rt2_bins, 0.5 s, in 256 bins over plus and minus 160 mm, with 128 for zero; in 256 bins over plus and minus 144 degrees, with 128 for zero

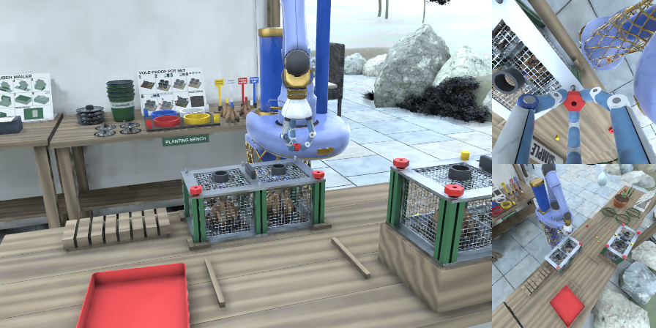R 324 -108 190, -1 0 -100, -39 92 0, 23, tips 0 -19 145, 17 10 145, -17 10 145. Base. Camera 1537 -595 584, -91 24 -33, 27 96 -3

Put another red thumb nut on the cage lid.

0 128 126 111 128 127 128 240 128 128 128 128 128 128 128 128 128 128 128 128
